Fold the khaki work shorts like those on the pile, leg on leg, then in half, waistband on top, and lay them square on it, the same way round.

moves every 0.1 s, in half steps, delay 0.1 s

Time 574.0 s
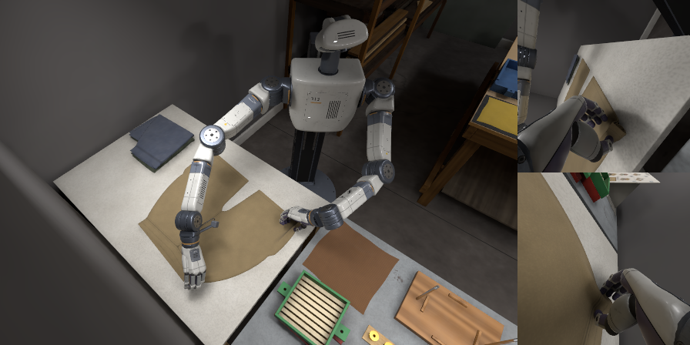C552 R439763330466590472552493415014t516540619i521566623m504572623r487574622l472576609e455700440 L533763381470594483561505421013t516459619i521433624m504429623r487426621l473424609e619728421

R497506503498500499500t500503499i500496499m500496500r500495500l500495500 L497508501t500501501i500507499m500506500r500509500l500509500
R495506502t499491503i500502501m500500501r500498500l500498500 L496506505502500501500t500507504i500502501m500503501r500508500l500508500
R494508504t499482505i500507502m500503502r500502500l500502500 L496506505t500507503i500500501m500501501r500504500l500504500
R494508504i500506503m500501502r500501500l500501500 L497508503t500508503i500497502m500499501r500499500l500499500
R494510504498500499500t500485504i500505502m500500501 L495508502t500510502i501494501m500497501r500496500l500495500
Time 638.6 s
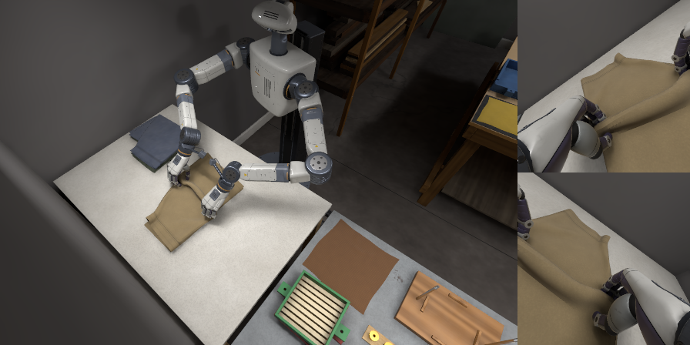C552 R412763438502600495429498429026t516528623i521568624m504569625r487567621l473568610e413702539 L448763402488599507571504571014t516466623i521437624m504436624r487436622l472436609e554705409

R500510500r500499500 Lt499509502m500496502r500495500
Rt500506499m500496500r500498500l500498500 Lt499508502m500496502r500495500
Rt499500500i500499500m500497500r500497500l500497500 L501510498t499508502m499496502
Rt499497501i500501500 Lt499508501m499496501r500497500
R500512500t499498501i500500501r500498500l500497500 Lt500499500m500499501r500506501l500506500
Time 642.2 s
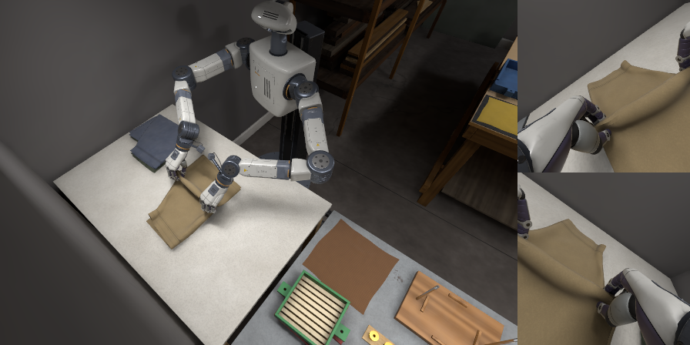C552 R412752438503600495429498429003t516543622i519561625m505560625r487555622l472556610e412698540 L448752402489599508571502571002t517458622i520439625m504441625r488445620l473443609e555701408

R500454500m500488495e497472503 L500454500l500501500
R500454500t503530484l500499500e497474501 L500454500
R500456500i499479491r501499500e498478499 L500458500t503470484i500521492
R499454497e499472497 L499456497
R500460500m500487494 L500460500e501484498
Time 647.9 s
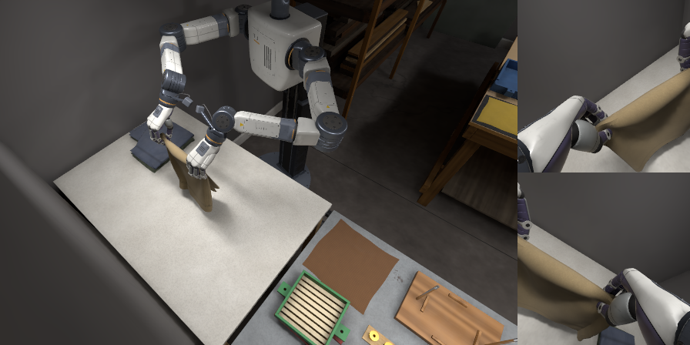C552 R412695438503600495429498429003t515542622i518560625m503560626r488554622l472555610e411649540 L448695402489599508571502571002t518458623i524440626m504442626r488446620l472445609e554657407

hold
hold
hold
hold
hold
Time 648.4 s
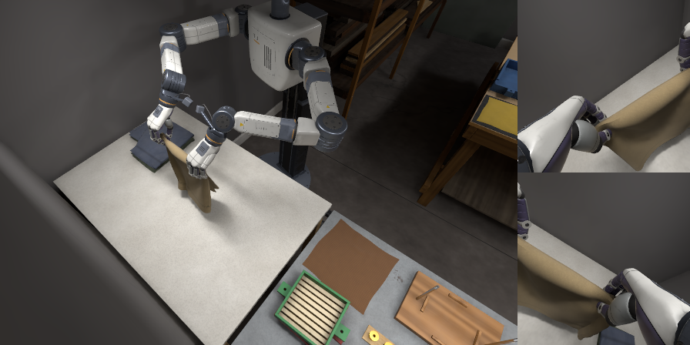C552 R412695438503600495429498429003t515542622i518560625m503560626r488554622l472555610e411649540 L448695402488599508571502571002t517458623i521440626m503442626r488446620l472446609e554657407

hold
hold
hold
hold
hold
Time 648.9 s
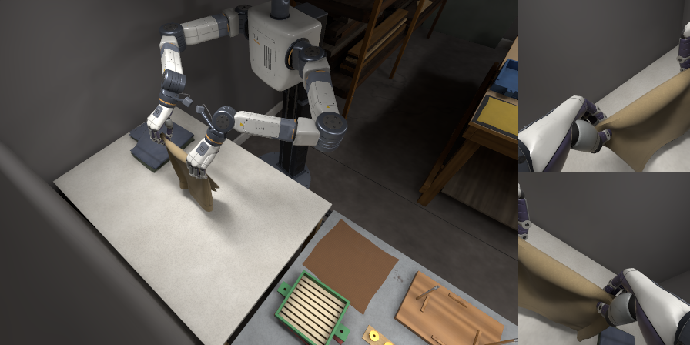C552 R412695438503600495429498429003t515542622i518560625m503560626r488554622l472555610e411649540 L448695402488599508571502571002t517458623i521440626m503442626r488446620l472446609e554657407

hold
hold
hold
hold
hold
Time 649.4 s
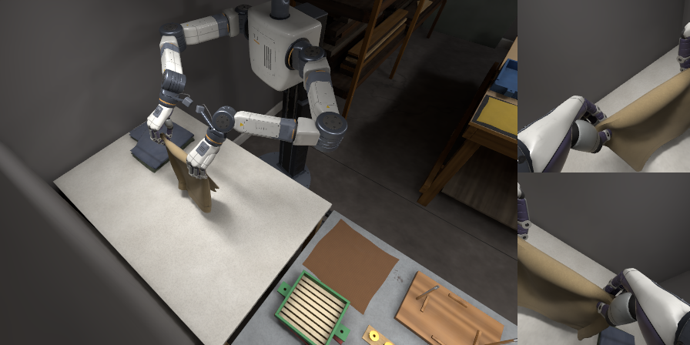C552 R412695438503600495429498429003t515542622i518560625m503560626r488554622l472555610e411649540 L448695402488599508571502571002t517458623i521440626m503442626r488446620l472446609e554657407

hold
hold
hold
hold
hold
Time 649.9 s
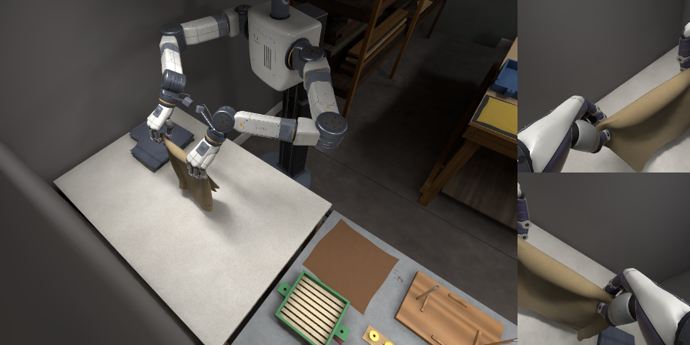C552 R412695438503600495429498429003t515542622i518560625m503560626r488554622l472555610e411649540 L448695402488599508571502571002t517458623i521440626m503442626r488446620l472446609e554657407

hold
hold
hold
hold
R497498501 L497498503
R492498503499500502500 L493498506499500502500
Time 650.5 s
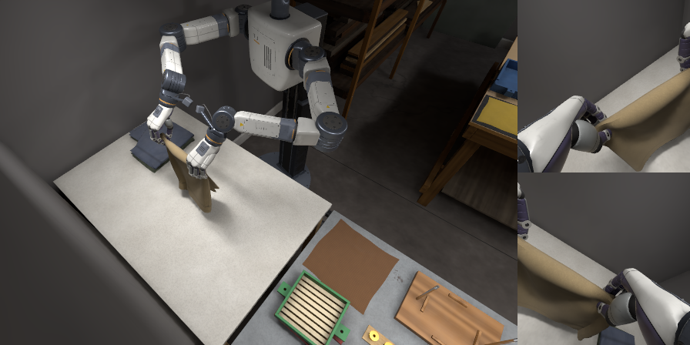C552 R412695438503600495429498429003t515542622i518560625m503560626r488554622l472555610e411649540 L448695402489599508571502571002t517458623i521440626m503442626r488446620l472446609e554657407

R484496508 L485496509
R478496512497500503500 L480496511497500503500
R470496516497500503500 L472494516497498503500
R464496518496498505500 L468496519497498503500
R459494520496498505500 L462494523496498505500
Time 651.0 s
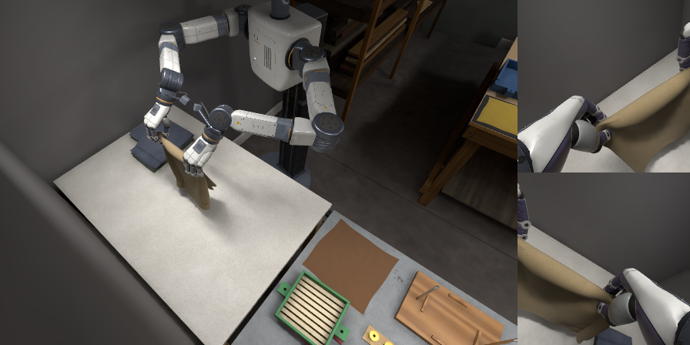C552 R407695440501600493430496429003t515542622i518561625m503560626r488554622l472555610e409650544 L443695405486599506570505571002t517458623i521440626m503442626r488446620l472446609e549657407

R456494523496500505500 L460494524494500504500
R451494525495500507500 L454494528493498506500
R447494528495498507500 L448494531493498506500
R442494530495498507500 L445494533493498506500e448500506
R439494531494498508500 L444494535493498506500e447498508
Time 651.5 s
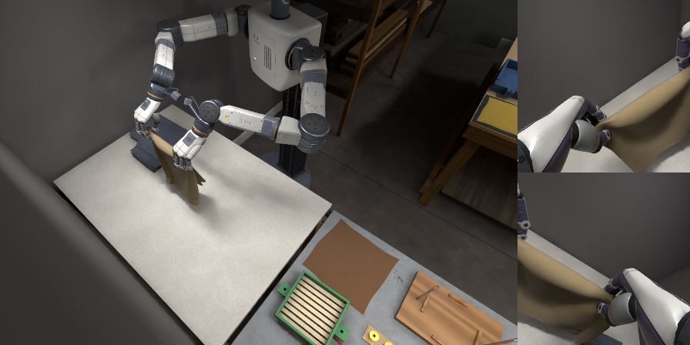C552 R394693446495599489431489428003t516542622i518561625m503560626r488554622l472555610e405650553 L430693412482598501569512571002t517458623i521439626m503442626r488446620l472446609e537659408

R437494532492498508500 L442494536492498508500e443502511
R435494536492498508500 L441494538492498508500e440504514
R435494538492500508500 L437496541492498508500t503468482e437504517
R432494539492500510500e488502549 L437494543492498508500
R431496541492498510500e489502552 L436496545492498508500
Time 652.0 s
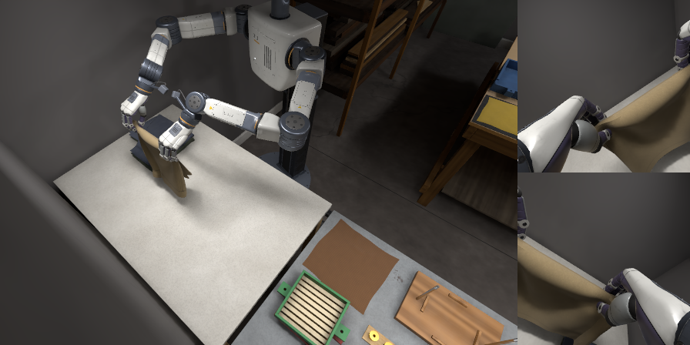C552 R379692454490598484433481428003t516543622i518561625m503560626r488554622l472555610e401652564 L417693420476597495567520572002t517458623i521439626m503442626r488446620l472446609e522659412

R429496540492498510500e491500548 L436496545492498510500
R431498541492498508500 L435498547492498510500
R431498541492498508500 L436498545492498508500
R433498541492498508500 L438498546492498508500
R433500541492498510500 L440500546492498508500e438502539
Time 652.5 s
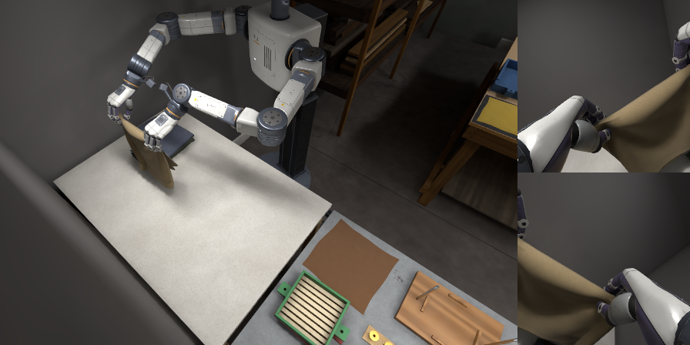C552 R362692463483596477436472429003t516543622i518561625m503560626r488554622l472555610e400653575 L401692431470595489564529571001t517457623i521439626m503442626r488446620l472446609e506661420

R437500541492498510500 L441500547492498510500e442502541
R437502541492500508500 L442500545492498510500e446500541
R440502540494500508500 L445504544492498508500e447504543
R443502539494498508500 L446502541492498508500e452502543
R446502536492498508500 L449500539493498506500
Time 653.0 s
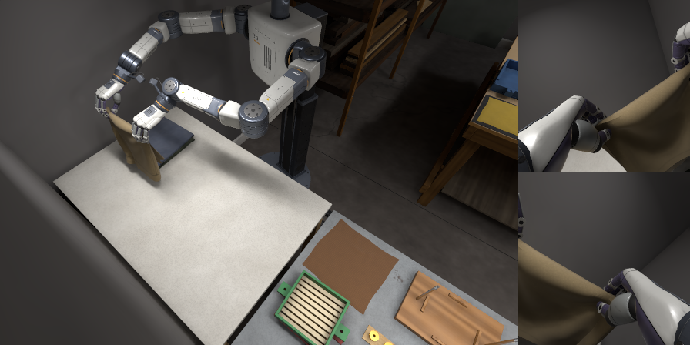C552 R345692474476593471440462430003t516543622i518561625m503560626r488554622l472555610e399655583 L385692443463591482561538570001t517457623i521439626m503442626r488446620l472446609e492661431

R448502537493498506500 L453502539493498506500m501512494
R454502533495500507500 L459502537493498506500
R457500532495500507500 L463502532495498507500
R463502526495500507500 L467502527495498507500i499523490
R467502523496498505500 L470502526
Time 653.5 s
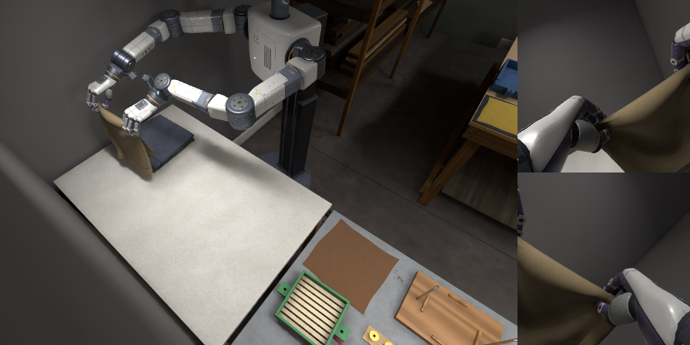C552 R333693482472590466442456431003t516543622i518561625m503560626r488554622l472555610e400656588 L374693451459588477558544569001t518457623i523439626m502442626r488446620l472446609e483663441

R472502521496500505500 L475502524497500503500
R477502519497500503500 L479502519497500503500i491521491l500501500
R486500514 L486502514497500503500i489519492
R491500507499500502500 L492500510m502511495
R495498502499500502500 Li496523490
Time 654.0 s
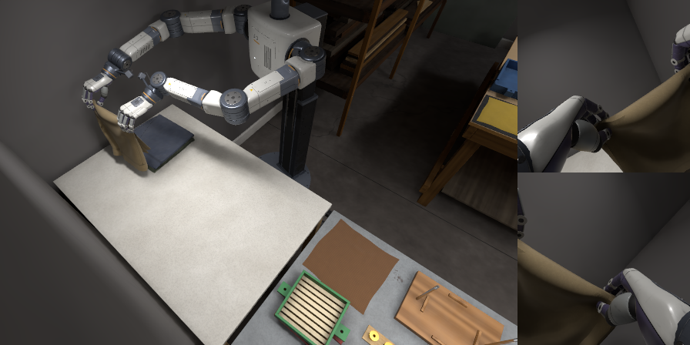C552 R328693485471589464444453432003t516543622i518561625m503560626r488554622l472555610e400657589 L369694455458587475557547568000t517456622i522438626m502444625r488447620l472447609e479663447

R497500501 Li499524490
hold
hold
Li490520491m501512494
Li489519492
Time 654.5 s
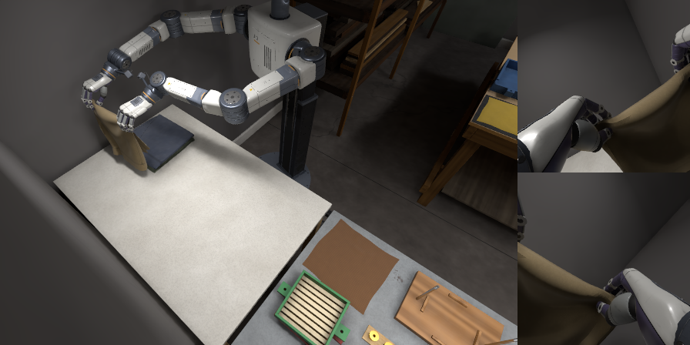C552 R328694485470588464444453432003t516543622i518561625m503560626r488554622l472555610e400657589 L369694456457587475557547568000t520456623i531442626m503443626r488447620l472447609e479663447

hold
Li492522491
Lt502469483m502511495
hold
hold
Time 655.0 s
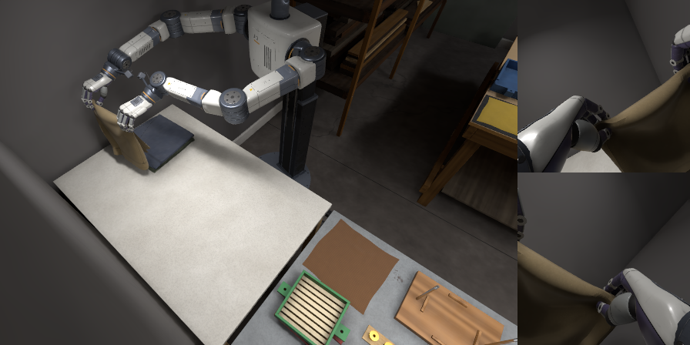C552 R328694485470588464444453432003t516543622i518561625m503560626r488554622l472555610e400657589 L369694456457587475557547568000t519456623i529441626m503443626r488447620l472447609e479663447

hold
Lt501469482m501512494
hold
hold
hold
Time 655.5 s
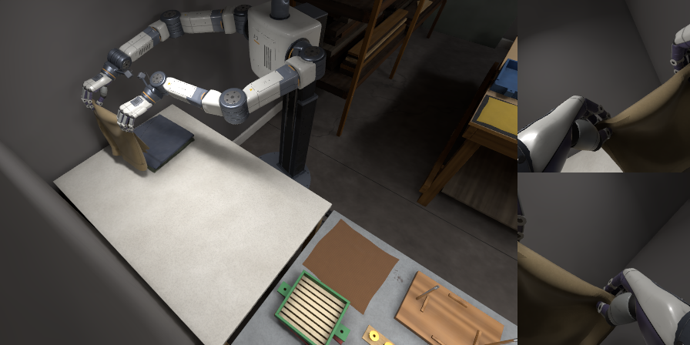C552 R328694485470588464444453432003t516543622i518561625m503560626r488554622l472555610e400657589 L369694456457587475556547568000t519456623i529441626m503443626r488447620l472447609e479663447

hold
hold
hold
hold
hold
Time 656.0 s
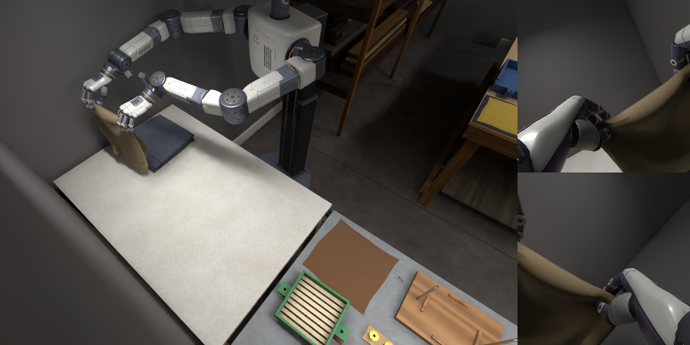C552 R328694485470588464444453432003t516543622i518561625m503560626r488554622l472555610e400657589 L369694456457587475556547568000t519456623i529441626m503443626r488447620l472447609e479663447

hold
hold
hold
hold
hold
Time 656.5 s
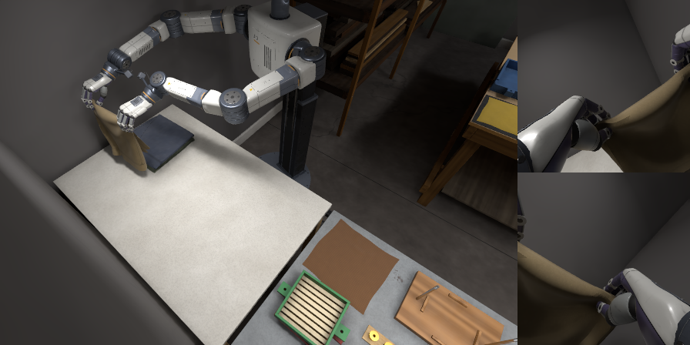C552 R328694485470588464444453432003t516543622i518561625m503560626r488554622l472555610e400657589 L369694456457587475556547568000t519456623i529441626m503443626r488447620l472447609e479663447

hold
hold
hold
hold
hold
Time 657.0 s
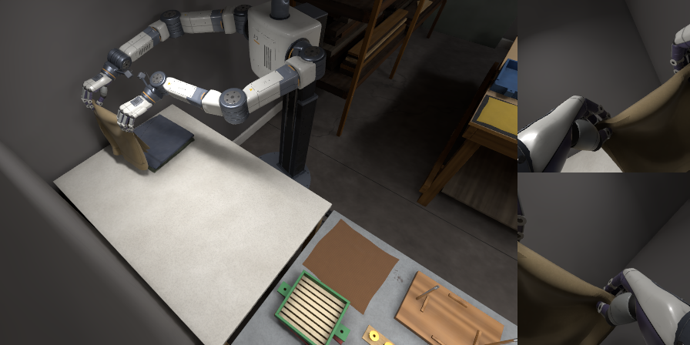C552 R328694485470588464444453432003t516543622i518561625m503560626r488554622l472555610e400657589 L369694456457587475556547568000t519456623i529441626m503443626r488447620l472447609e479663447

hold
hold
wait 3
Re501522498
Re504540500 Le501492498
Re507552499 L500498500
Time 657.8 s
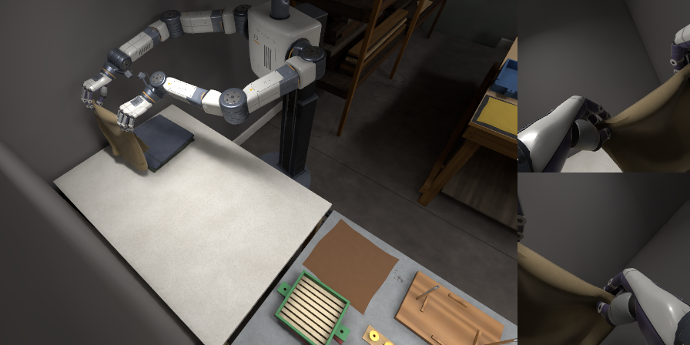C552 R328693485470588464444453432003t516543622i518561625m503560626r488554622l472555610e400661589 L369694456457587475556547568000t519456623i529441626m503443626r488447620l472447609e479663447

Re509552495
Re510552491
Re511550489
Re512550486
Re514550482
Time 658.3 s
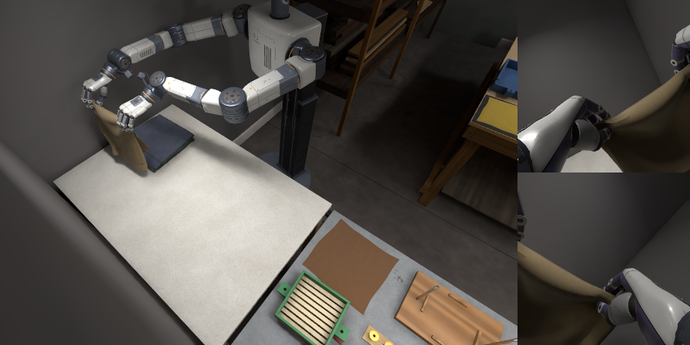C552 R328694485470588464444453432003t516543622i518561625m503560626r488554622l472555610e402673587 L369694456457587475557547568000t519456623i529441626m503443626r488447620l472447609e479663447

Re516548478
Re517548475
Re519548471
Re520546467
Re522544464
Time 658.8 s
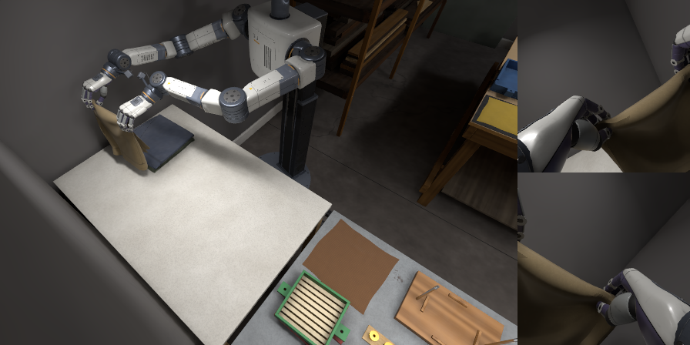C552 R328694485470588464444453432003t516543622i518561625m503560626r488554622l472555610e406685580 L369694456457587475557547568000t519456623i529441626m503443626r488447620l472447609e479663447

Re523540460
Re525538456
Re526534452
Re526532448
Re522522457
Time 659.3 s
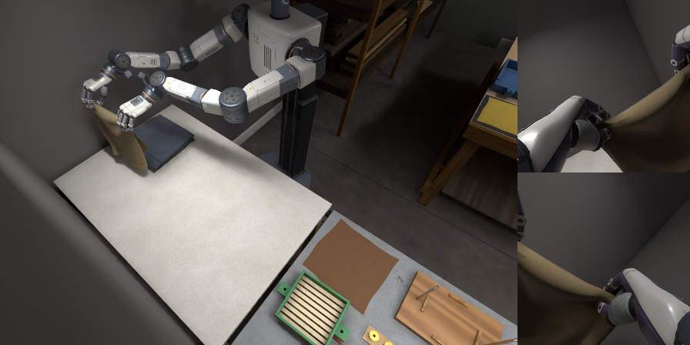C552 R328693485470588463444453432003t516543622i518561625m503560626r488554622l472555610e412694569 L369694456457587475556547568000t519456623i529441626m503443626r488447620l472447609e479662447

hold
hold
R501498503
hold
hold
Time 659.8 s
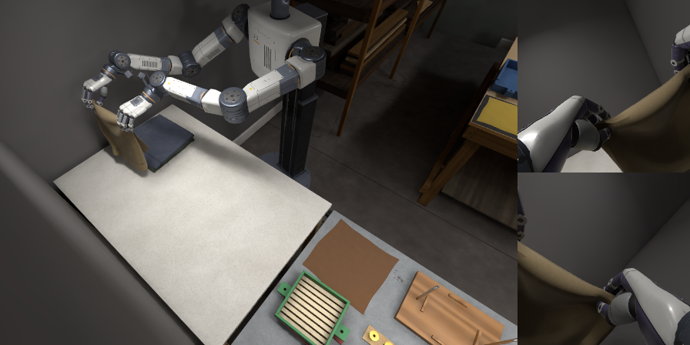C552 R328693486470588464444453432003t516543622i518561625m503560626r488554621l472555610e414695566 L369694456457587475557547568000t519456623i529441626m503443626r488447620l472447609e479662447

hold
hold
hold
hold
hold
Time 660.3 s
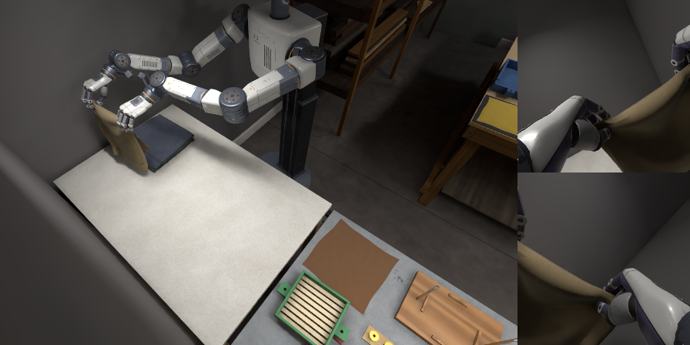C552 R328693486470588464444453432003t516543622i518561625m503560626r488554621l472555610e414695566 L369694456457587475556547568000t519456623i529441626m503443626r488447620l472447609e479662447

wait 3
R496500494 L499500493499498502500
R491502490 L493502486
R489504485 L490504483
R487504484 L488506482
R486508481 L488506482
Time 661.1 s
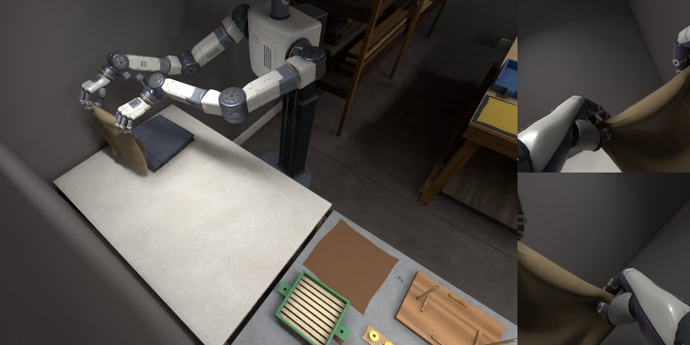C552 R326695482470588464444453432003t516543622i518561625m503560626r488554622l472555610e413693564 L367695452457587475556547568000t519456623i529441626m503443626r488447620l472447609e479663448

R486508481 L487508479
R487512479 L487510479
R487514479 L487514479
R484516480 L487516479
R485518483 L486518481
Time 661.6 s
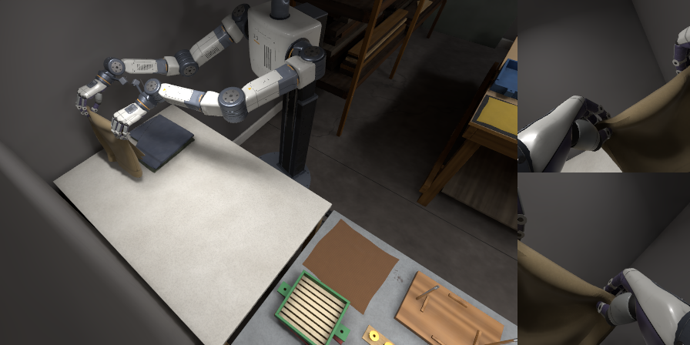C552 R322698478470588464444453432003t516543622i518561625m503560626r488554622l472555610e412689559 L363698448457587475556547568000t519456623i529441626m503443626r488447620l472447609e478664450

R486522481 L486522481
R488528482 L488528482
R490530487 L491530485
R494530493 L497532492
R502528505 L504528506
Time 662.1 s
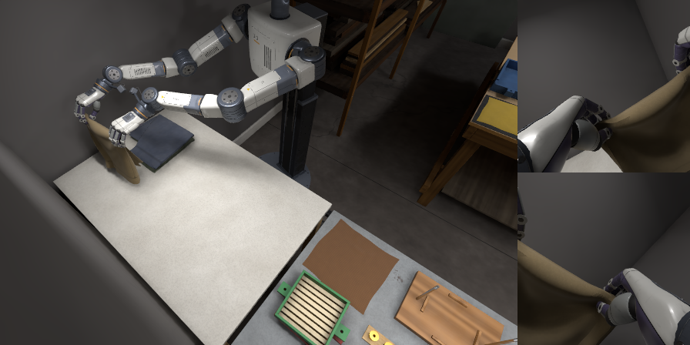C552 R320704474470588464444453432003t516543622i518561625m503560626r488554622l472555610e413686555 L361704444457587475556547568000t519456623i529441626m503443626r488447620l472447609e476667453

R512528518 L513528516e504510495
R517526527 L518526525
R519524527 L520522526
R518520525499500502500 L520520526
R518518525 L519518523499500502500
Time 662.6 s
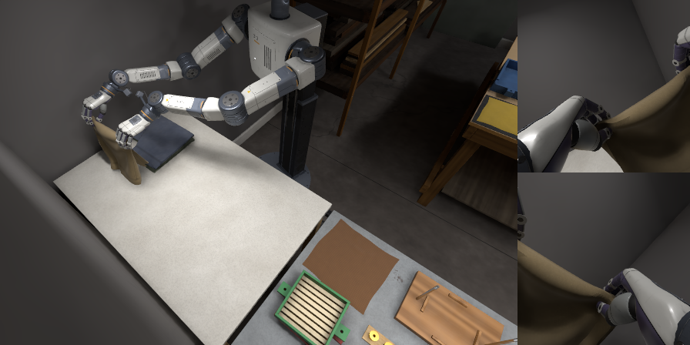C552 R323711479470588463444453432003t516543622i518561625m503560626r488554622l472555610e415695561 L364711449457587475555548568000t519456623i529441626m503443626r488447620l472447609e478671452

R518516525499500502500 L518518525
R518516525 L518518525497500501500
R518516525497500501500 L518516525
R516514524 L517514522
R515514521 L516512520499500502500
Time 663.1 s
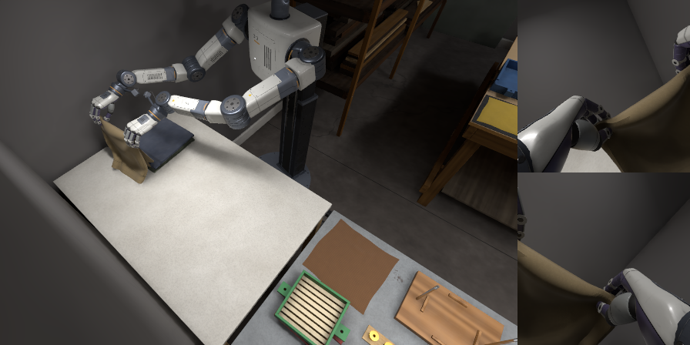C552 R327715485469587462444451433003t516543622i518561625m503560626r488554621l472555610e419703567 L368715455456586473555549567000t519456623i529441626m503443626r488447620l472447609e480674451

R514512519499500502500 L516512520
R514512519 L515512517
R512510518 L513510516
R509508515 L510508513e500500500
R508506512 L508508512
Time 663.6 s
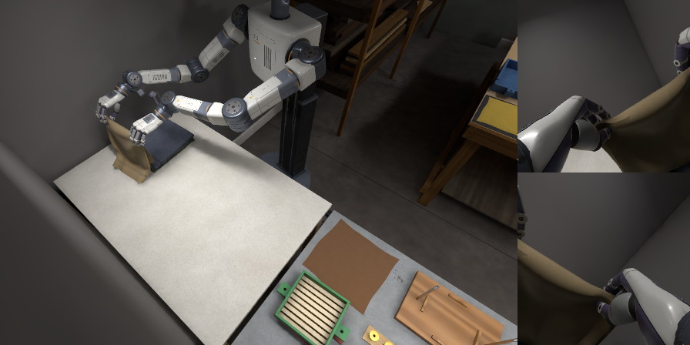C552 R331718490468587462445450433003t516543622i518561625m503560626r488554622l472555610e422707572 L372718459455585473554550567000t519456623i529441626m503443626r488447620l472447609e481676451

R506504507 L506504507
hold
hold
L500498500
hold
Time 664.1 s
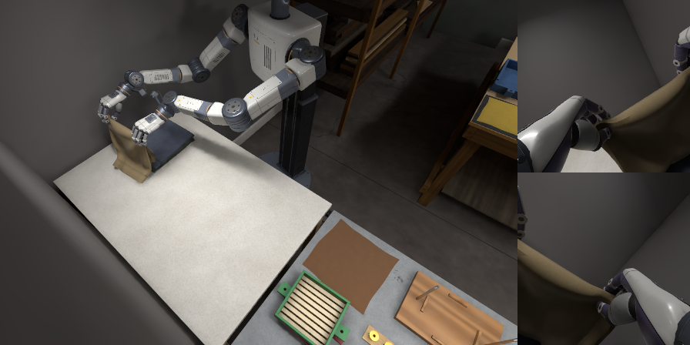C552 R331718490468587462445450433003t516543622i518561625m503560626r488554622l472555610e422708573 L372718460455585473555550567000t519456623i529441626m503443626r488447620l472447609e481676451

hold
hold
hold
hold
hold
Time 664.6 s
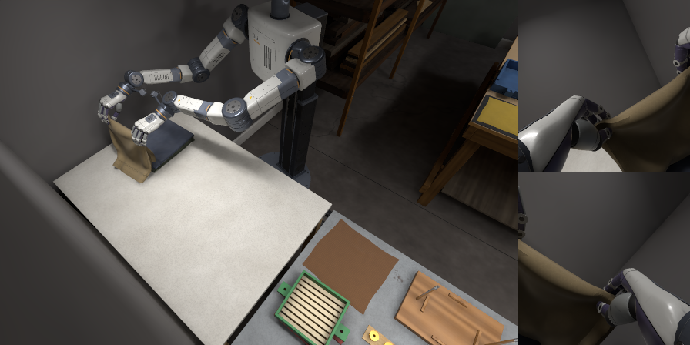C552 R331718490468587462445451433003t516543622i518561625m503560626r488554622l472555610e422708573 L372718460455585473555550567000t519456623i529441626m503443626r488447620l472447609e480676451

hold
hold
hold
hold
R502500505497500501500 L504500506497500501500
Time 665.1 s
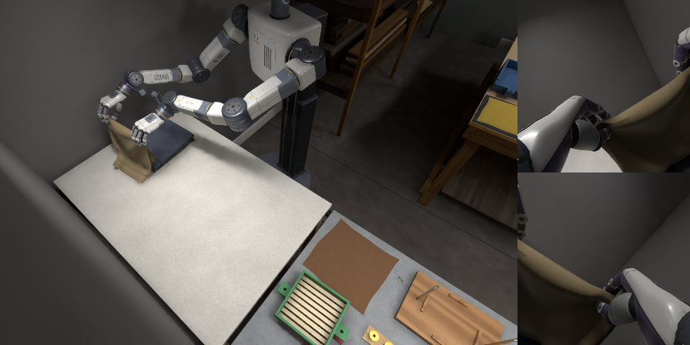C552 R331718490468587462445451433003t516543622i518561625m503560626r488554622l472555610e422708573 L372718460455585473555550567000t519456623i529441626m503443626r488447620l472447609e480676451

R506500511 L508500512497502501500
R510502517497500501500 L512502518
R513502521 L513504521
R516506524 L516506524
R517506527 L519508527
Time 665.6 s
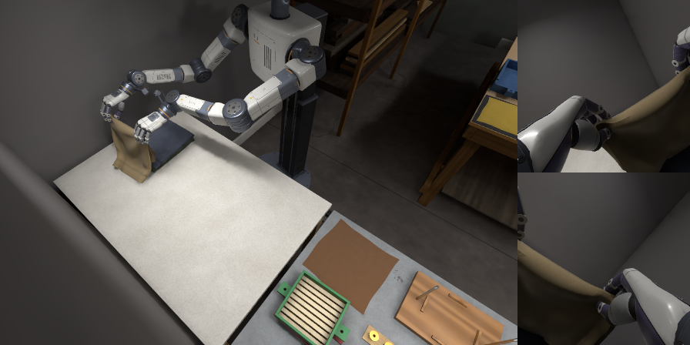C552 R334719494468586461445449434003t516543622i518561625m503560626r488554622l472555610e424711577 L375719464455585473555551566000t519456623i529441626m503443626r488447620l472447609e481678451

R520510530499500502500 L520508530497500501500
R521510533 L522510531e501506503
R521512533497500501500 L523512533497500501500
R523514533497500501500 L523514533497500501500e505522509
R523520533497500501500 L525518534e511536511
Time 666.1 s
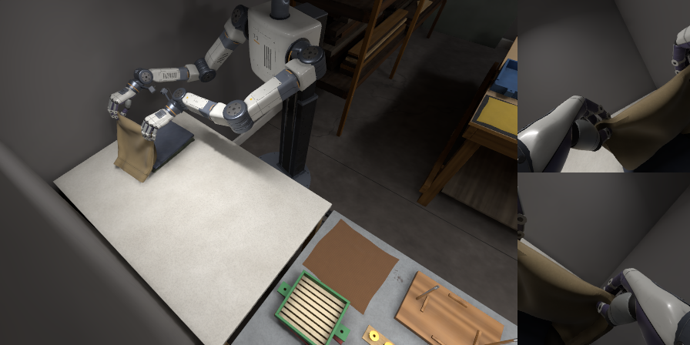C552 R339722501467585459446448434003t516543622i518561625m503560626r488554622l472555610e429716585 L380722471454584471554553565000t519456623i529441626m503443626r488447620l472447609e482681452

R524520536497500503500 L525520534497500501500
R522522535e527520533 L523522533497500503500
R523524533497500503500e530520532 L523524533e508532516
R524524532e528516531 L524524532497500503500e512542518
R524522532497500503500e527514533 L524524530
